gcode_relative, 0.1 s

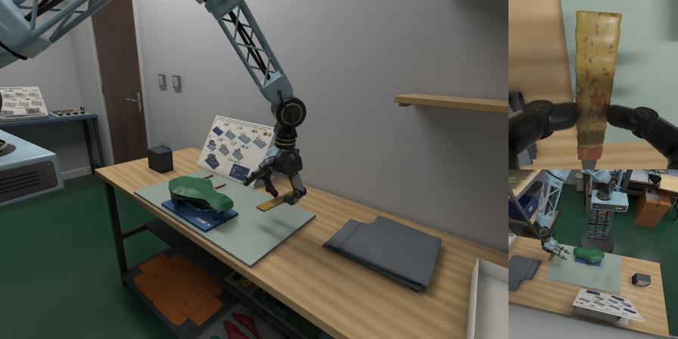R 634 -407 140, 8 4 -100, 22 97 5, 25, tips 0 -26 158, 30 126 156, 0 23 161, -30 127 155. Base. Camera -36 -726 514, 79 50 -36, 55 -84 4

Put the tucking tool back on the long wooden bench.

G91 G1 X-9.3 Y-16.0 Z-13.4 A0.1 B0.1 C2.1 S10.4
